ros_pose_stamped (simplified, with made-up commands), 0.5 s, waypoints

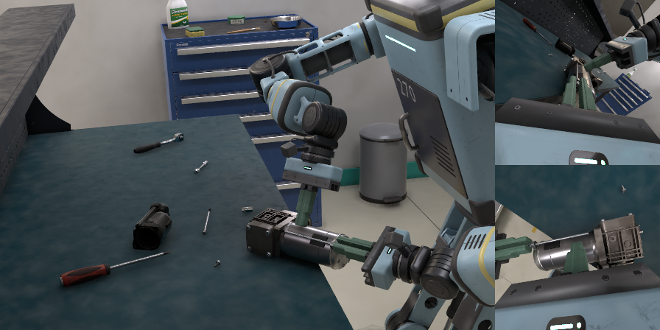R 373 83 86, 32 30 -90, 71 -70 2, 0. L 317 179 69, 70 -71 1, -65 -64 40, 8. Base. Camera 655 1385 697, -13 -93 -34, -99 15 -5
right_pose: {position: {x: 0.3729, y: 0.0830, z: 0.0856}, orientation: {x: -0.898, y: -0.378, z: -0.211, w: 0.079}}
right_gripper: {position: 0.0000}
left_pose: {position: {x: 0.3168, y: 0.1790, z: 0.0685}, orientation: {x: 0.691, y: -0.131, z: 0.586, w: 0.403}}
left_gripper: {position: 0.0078}
base: {forward: 0.0000, left: 0.0000, turn_left: 0.000}

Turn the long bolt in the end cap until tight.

right_pose: {position: {x: 0.3733, y: 0.0822, z: 0.0746}, orientation: {x: -0.900, y: -0.378, z: -0.205, w: 0.076}}
left_pose: {position: {x: 0.3205, y: 0.1820, z: 0.0654}, orientation: {x: 0.686, y: 0.143, z: 0.388, w: 0.598}}
left_gripper: {position: 0.0136}
base: {forward: 0.0000, left: -0.0001, turn_left: 0.000}
